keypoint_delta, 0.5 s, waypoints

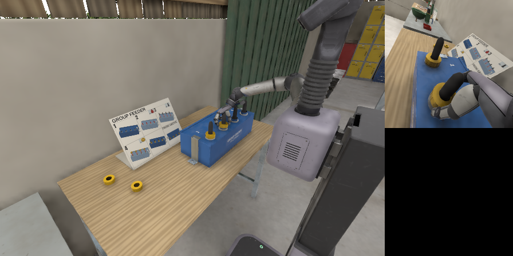R 179 533 964, 4 93 -36, -100 1 -9, 54, tips 13 4 104, 19 70 105, 6 70 105, -8 36 47. Base. Camera 713, 0 50 86, 100 0 0

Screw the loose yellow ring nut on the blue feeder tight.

R466501480533499600600497479t500499500i500504500m499504500r500498508 B500500500
